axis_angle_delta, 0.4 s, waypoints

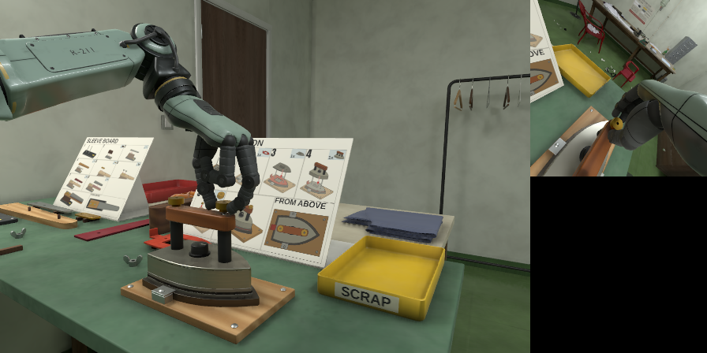R 604 -163 1010, 1 0 -100, 1 -100 0, 26, tips 20 33 149, 31 79 150, 8 78 150, -13 48 80. Base. Camera 165 -450 1108, 89 44 -12, 44 -90 0

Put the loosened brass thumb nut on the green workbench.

position: -0.1 -0.1 0.1; rotation: 0.00 0.05 -1.00 13.0; gripper: 0.6; thumb: 0.0 0.3 0.0; index: 0.0 -0.4 0.0; middle: 0.0 -0.5 -0.1; ring: 0.0 0.0 0.0
base: 0.0 0.0 0.0
